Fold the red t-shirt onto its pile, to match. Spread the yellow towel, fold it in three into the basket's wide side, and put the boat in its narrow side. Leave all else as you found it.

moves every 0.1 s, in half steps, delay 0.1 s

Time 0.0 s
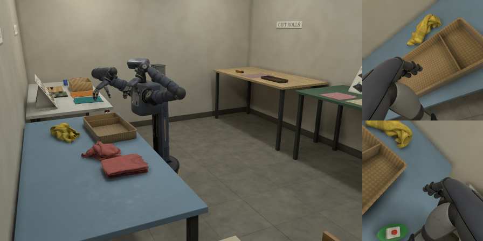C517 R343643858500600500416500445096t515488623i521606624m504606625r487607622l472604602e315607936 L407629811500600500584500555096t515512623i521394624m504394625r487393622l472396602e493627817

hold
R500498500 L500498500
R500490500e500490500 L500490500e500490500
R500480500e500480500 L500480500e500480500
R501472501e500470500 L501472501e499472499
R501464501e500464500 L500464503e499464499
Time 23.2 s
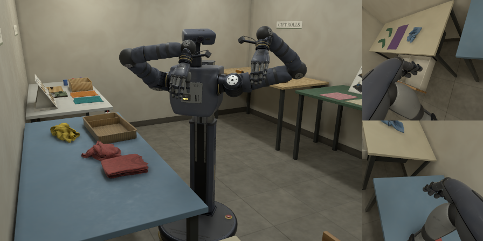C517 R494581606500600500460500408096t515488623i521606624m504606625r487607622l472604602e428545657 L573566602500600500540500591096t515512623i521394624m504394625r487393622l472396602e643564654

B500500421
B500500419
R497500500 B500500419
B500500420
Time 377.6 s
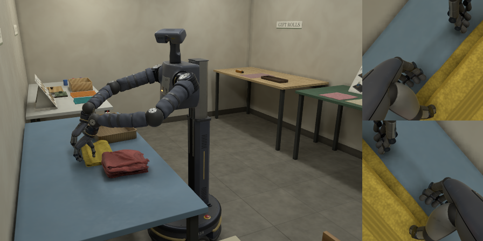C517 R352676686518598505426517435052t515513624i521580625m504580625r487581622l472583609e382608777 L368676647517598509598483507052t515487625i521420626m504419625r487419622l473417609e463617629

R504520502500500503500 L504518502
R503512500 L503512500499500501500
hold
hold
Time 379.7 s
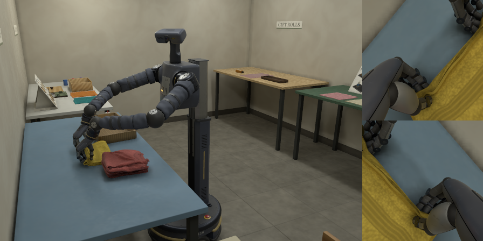C517 R353679686517598505426516435010t516532625i521556625m504557625r487557622l472559609e383609776 L369679647516598508598484507011t515469625i521444626m504442626r487442622l472439610e464618629

Rt499502499i500494500m500495500r500494500l500494500 Lt500497499i500509498m500506499r500505500l500506500
Ri500493499m500494500r500494500l500494500 Li499505499m500506500r500506500l500506500
Ri500492498m500493499r500494499l500495500 Lm500506500r500506500l500506500
Rt499505499i500495498m500495499 Lt500495499m500507499r500505500l501506500
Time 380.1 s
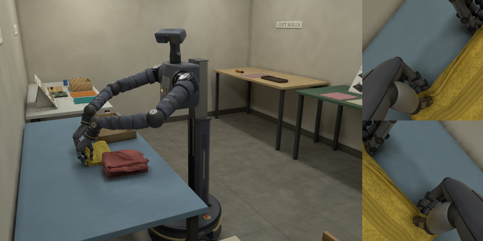C517 R353678686517598505426516435007t516530625i521552626m504552626r487550622l472551610e383609776 L369679647515598509598484507009t515471626i522448626m504447626r487449622l472446610e463618629

Rt501520494i499490496m501496497 Lt501486497i499508498m500503498
Rt503535487i498483493m501492495 Lt503471490i499515494m500507496
Rt505545478i497478489m501489493 Lt505458481i498523489m501510493
Lt505456478i496525488m501512493
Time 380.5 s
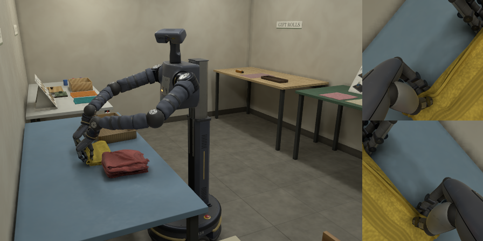C517 R353679686517598505426516435004t515531625i520549625m504551626r487547621l472549610e383609776 L369679647516598509598484507006t515469625i523449626m504448626r487452622l473451610e464618629

Lt505457478m501513493
Rt505543478m504489494
Ri497476488m504488494 Lt506457479i496524488
hold
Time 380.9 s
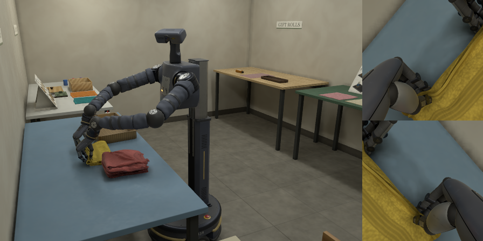C517 R353679686517598505426516435003t516533625i521551626m505551626r487547621l472549610e383609776 L369679647516598509598484507003t514468625i522450626m501449626r487452622l473451610e464618629

Lt506456478m504513494
hold
R489496497500500497500 L492496494501500499500
R478490490502500496500 L478490488502500496500t506456478
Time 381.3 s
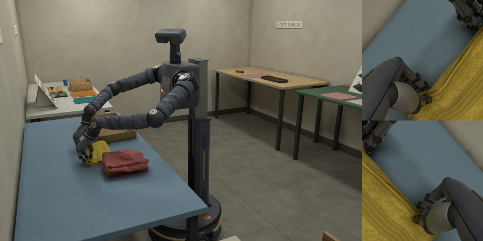C517 R352678686517598505426516435003t517533625i522550626m509551626r487547621l472549610e383609776 L368678647516598509598483507003t515468625i522450626m501450626r487453622l473451610e463618630

R469488487502500496500 L471486486502500496500m504513493
R467486487502500496500 L469486487502500496500
R467480487 L467480484
R465476486501500499500 L465474483
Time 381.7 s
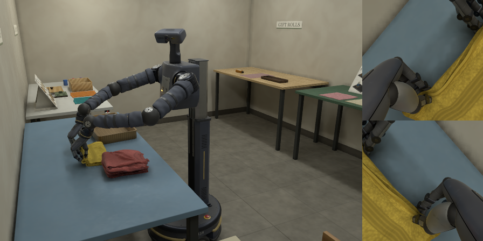C517 R345675683520598506427520435003t517533625i522550626m509551626r487547621l472549610e384608769 L362675644519598510598480507003t515467625i522450626m501450626r487453622l473451610e456615634

R461472484 L463472483
R460472482 L463474483
R461474484 L461474481
R464474484 L463472483
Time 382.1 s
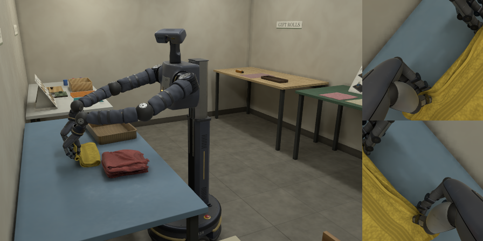C517 R337669679521597507427520435003t517533625i522550626m509551626r487547621l472549610e388605758 L353669640519598510598480507003t515467625i522450626m501450626r487453622l473451610e447611641

R474462492500500503500 L475462490
R486452499498498504500 L490452498499500501500
R491446505 L496446504
R494444505 L496442504497500503500
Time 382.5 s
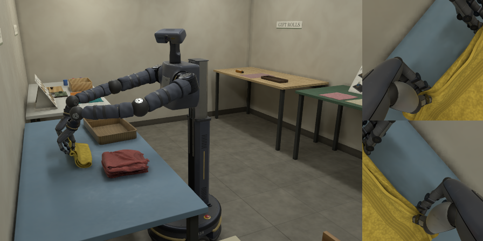C517 R333660678519598506427519434003t517533625i522550626m509551626r487547621l472549610e388600755 L349660639518598510598481507003t515467625i522450626m501450626r487453622l473451610e443605643

R494444505499500501500e485466519 L497444503498500504500
R494444505498500504500e483468523 L497446503e504472486
R499444520500498503500e480474543 L503446519500498500500
R507444540e471478564 L508442539
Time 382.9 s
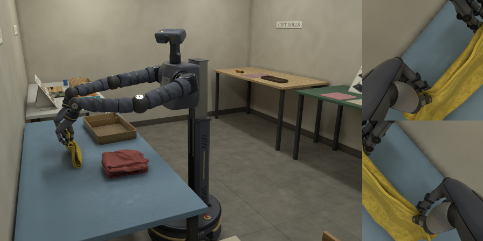C517 R332647680517598506427517434003t517533625i522550626m509551626r487547621l472549610e385593761 L349648641516598509598483507003t515467625i522449626m501450626r487453622l473451610e444600640

R509442554e471474578 L510442550500498500500
R510444556499498499500e474470572 L513442553
R510442553e480470564 L514442552500498500500
R510444550501498499500e486478559 L513444547
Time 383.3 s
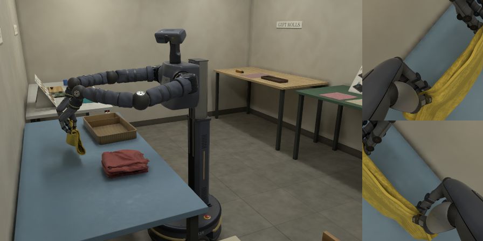C517 R334635691517598505428516433003t517533625i522550626m509551626r487547621l472549609e379587777 L351635652516598509598483509003t515467625i522449626m501450626r487453622l473451610e446596637

R507462534e493488536 L510464532
Re496496514 L504486513
R500500503
hold
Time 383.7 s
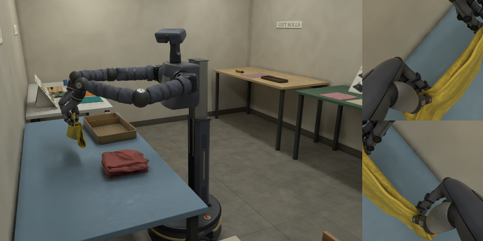C517 R335630696517598506428517433003t517533625i522550626m509551626r487547621l472549610e378586782 L352630656516598509598484509003t515467625i522449626m501450626r487453622l473451610e446593637

hold
hold
hold
hold
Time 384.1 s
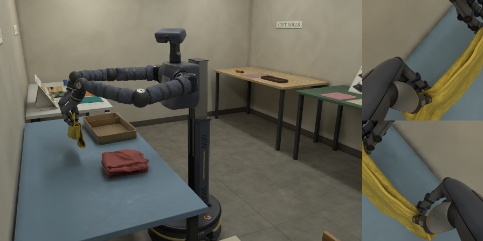C517 R335630696518598506428517433003t517533625i522550626m509551626r487547621l472549610e378586782 L352630656516598509598483509003t515467625i522449626m501450626r487453622l473451610e446593637

hold
hold
hold
hold
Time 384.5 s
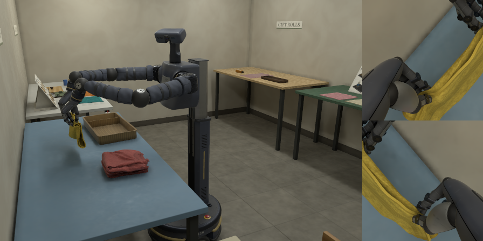C517 R335630695518598506428517433003t517533625i522550626m509551626r487547621l472549609e378586782 L352630656516598509598483509003t515467625i522449626m501450626r487453622l473451610e446593637

hold
hold
hold
hold
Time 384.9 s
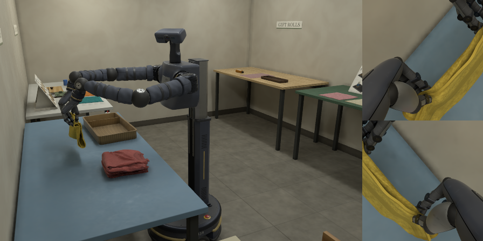C517 R335630695518598506428517433003t517533625i522550626m509551626r487547621l472549609e378586782 L352630656516598509598483509003t515467625i522449626m501450626r487453622l473451610e446593637

hold
hold
hold
hold
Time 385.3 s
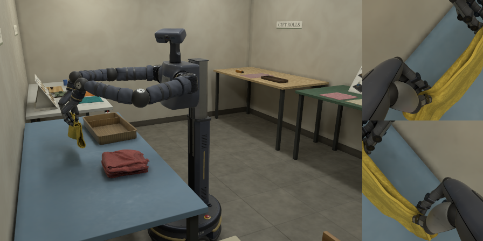C517 R335630695518598506428517433003t517533625i522550626m509551626r487547621l472549610e378586782 L352630656516598509598483509003t515467625i522449626m501450626r487453622l473451610e446593637

hold
hold
hold
hold
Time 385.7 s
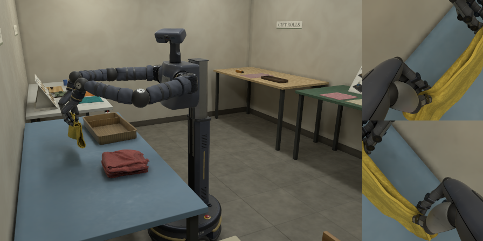C517 R335630695518598506428517433003t517533625i522550626m509551626r487547621l472549610e378586782 L352630656516598509598483509003t515467625i522449626m501450626r487453622l473451610e446593637

R508490536 L511492536
R516480572500498500500 L519484572500498497500
R520474590 L521478589
R520476590500498497500 L521476589500498500500
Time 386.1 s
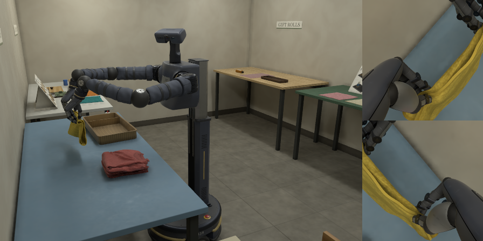C517 R337627707517598506428517432003t517533625i522551626m509551626r487547621l472549610e377585795 L355627669517598510598482510003t515467625i522449626m501450626r487453622l473451610e445593638

R518476586e506488584 L521478586501498499500
R520478582503498497500 L522480580
R523486579 L525486578500498497500
R525494578500498497500 L527494578500498497500
